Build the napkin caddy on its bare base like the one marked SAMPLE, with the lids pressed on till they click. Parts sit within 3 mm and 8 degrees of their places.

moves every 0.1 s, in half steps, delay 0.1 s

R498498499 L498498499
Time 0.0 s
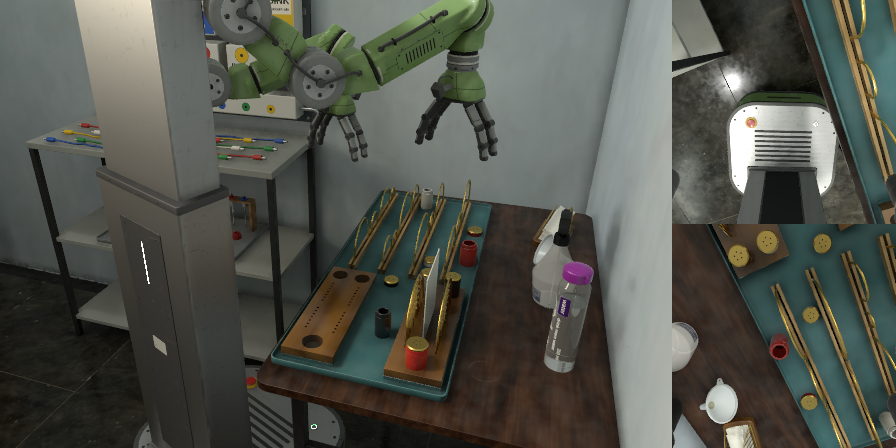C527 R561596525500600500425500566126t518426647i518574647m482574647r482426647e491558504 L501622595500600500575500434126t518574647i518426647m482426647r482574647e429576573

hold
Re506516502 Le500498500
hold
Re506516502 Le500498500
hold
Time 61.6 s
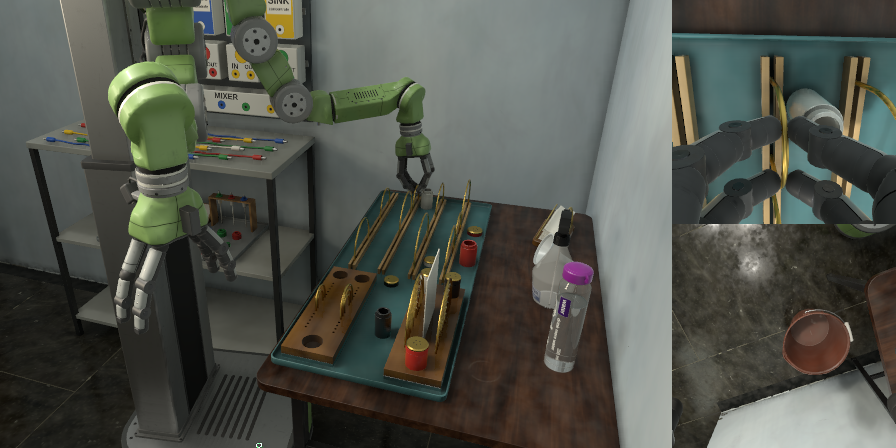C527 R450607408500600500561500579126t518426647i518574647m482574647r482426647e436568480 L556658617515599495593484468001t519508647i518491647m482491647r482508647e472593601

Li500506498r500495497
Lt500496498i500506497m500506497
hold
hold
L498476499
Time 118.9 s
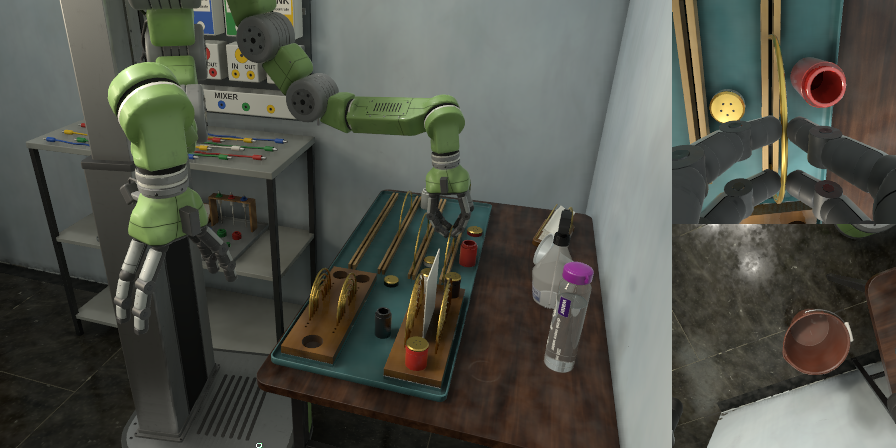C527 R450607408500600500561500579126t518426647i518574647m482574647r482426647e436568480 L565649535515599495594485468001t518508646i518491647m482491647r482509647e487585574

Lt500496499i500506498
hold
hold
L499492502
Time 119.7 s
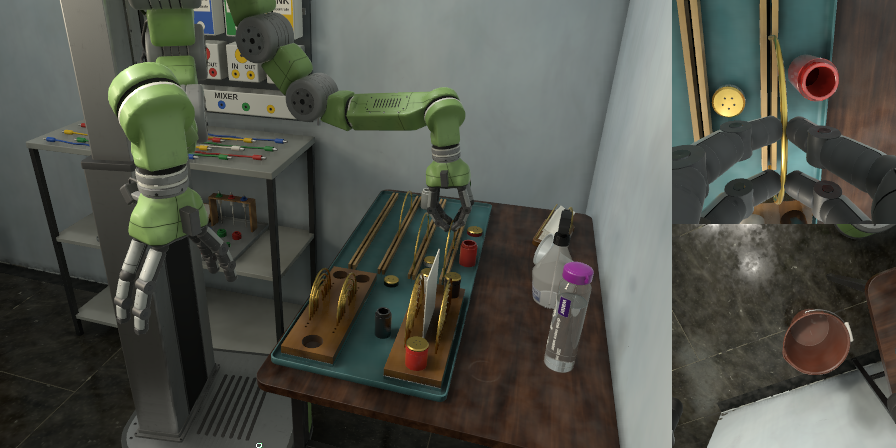C527 R450607408500600500561500579126t518426647i518574647m482574647r482426647e436568480 L565644535515599495594484468000t518508647i518492647m482491647r482508646e487584574

L471424479
L458426465e489498486
L447434455e487500481
L437446446e481498480
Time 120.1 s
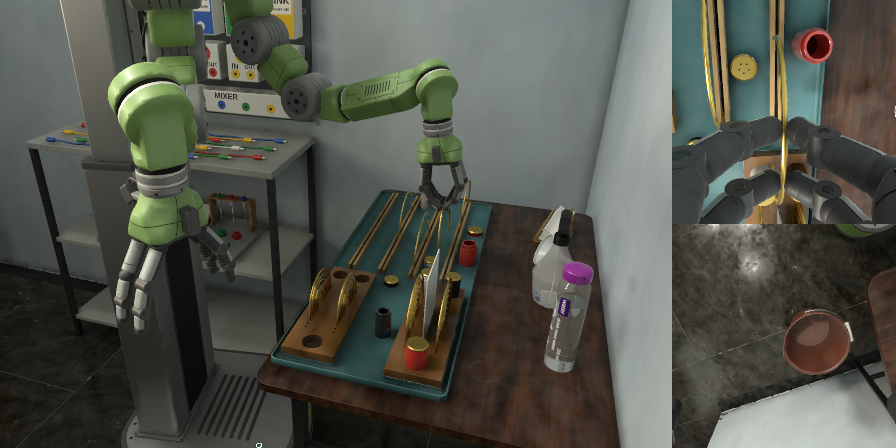C527 R450607408500600500561500579126t518426647i518574647m482574647r482426647e436568480 L558628529515599495593484468000t518508647i518492647m482491647r482508646e485584572

L432456442e478496475
L425468438
L423478436
L421490435
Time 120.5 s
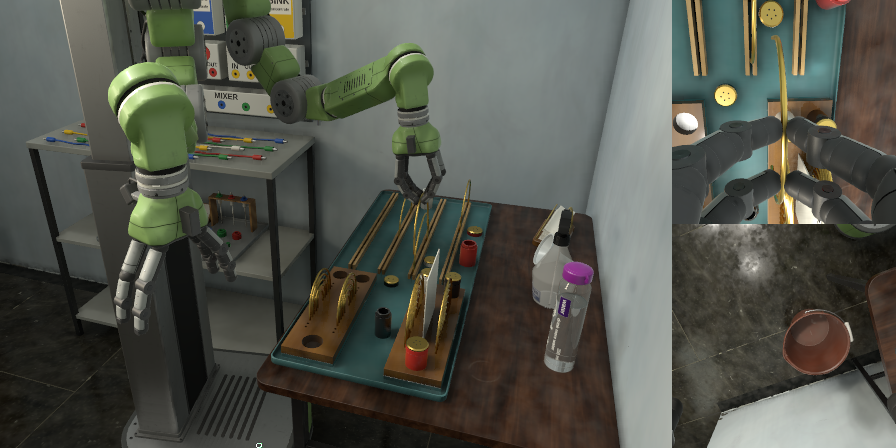C527 R450607408500600500561500579126t518426647i518574647m482574647r482426647e436568480 L543620515515599495593484468000t518508647i518492647m482491647r482508646e479584567

L422498433
L423510436
L425520438
L428532441
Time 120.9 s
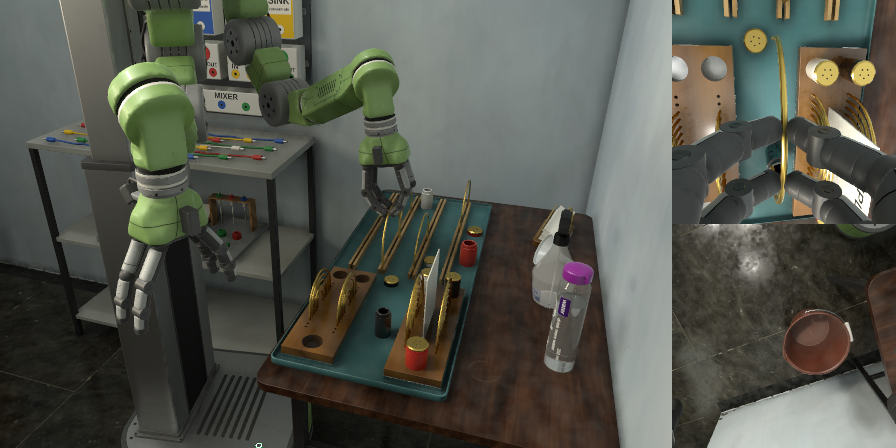C527 R450607408500600500561500579126t518426647i518574647m482574647r482426647e436568480 L526621500515599495594484468000t518508647i518492647m482491647r482508646e473584562

L431544444
L443554454
L454560464
L468558474
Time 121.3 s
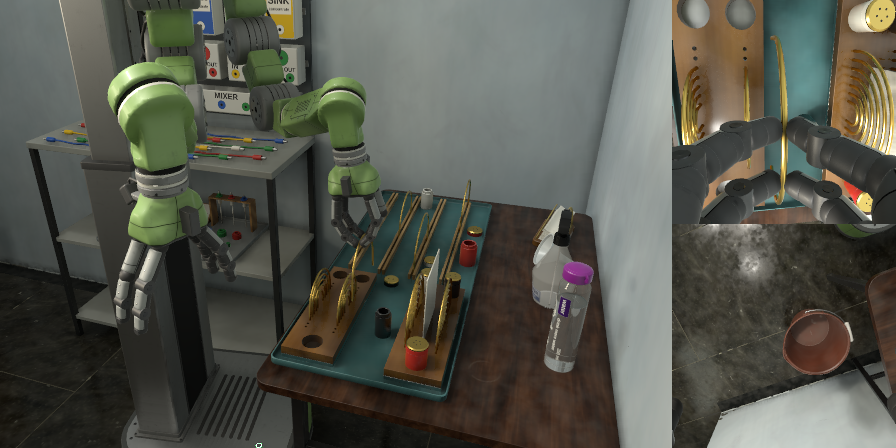C527 R450607408500600500561500579126t518426647i518574647m482574647r482426647e436568480 L512631488515599496594485468000t518508647i518492647m482491647r482508646e468586558

L479550486
L489534495
L494520498
L498508501
